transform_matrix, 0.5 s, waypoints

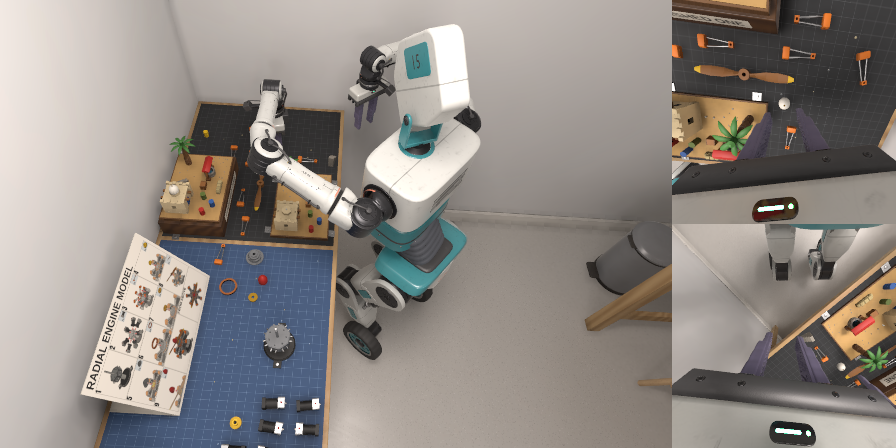R 348 -125 211, 1 1 -100, 17 99 1, 43. L 549 105 109, 0 0 -100, 82 -57 0, 46. Base. Camera -298 782 1314, 33 -41 -85, -73 -68 4
right matrix: -0.985 0.171 0.010 0.348 0.171 0.985 0.005 -0.125 -0.009 0.007 -1.000 0.211; gripper: 0.043
left matrix: 0.568 0.823 -0.002 0.549 0.823 -0.568 -0.001 0.105 -0.001 -0.001 -1.000 0.109; gripper: 0.046
base: 0.000 0.000 0.000

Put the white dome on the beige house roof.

right matrix: -0.867 0.498 0.003 0.341 0.498 0.867 -0.001 -0.220 -0.003 0.000 -1.000 0.286
left matrix: 0.568 0.823 0.005 0.550 0.823 -0.568 -0.003 0.103 0.000 0.006 -1.000 0.059
